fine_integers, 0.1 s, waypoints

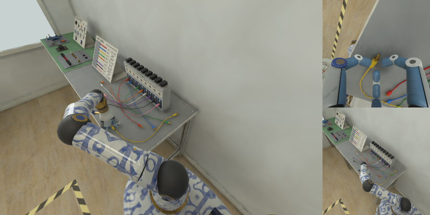R 578 8 866, -14 -1 -99, 8 -100 0, 26, tips 0 -21 132, 18 10 132, -18 11 132. Base. Head -42 48. Camera -1 98 1594, 50 -45 -74, -67 -74 0
57768,792,86558,31245,1186,-2270,2620,0,-2116,13237,1844,1044,13247,-1797,1075,13248,0,0,0,-7342,8366

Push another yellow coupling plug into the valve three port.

56878,495,92843,31216,1257,-2294,2650,0,-2088,13237,1838,1030,13253,-1783,1134,13251,7,-33,10,-7310,8366
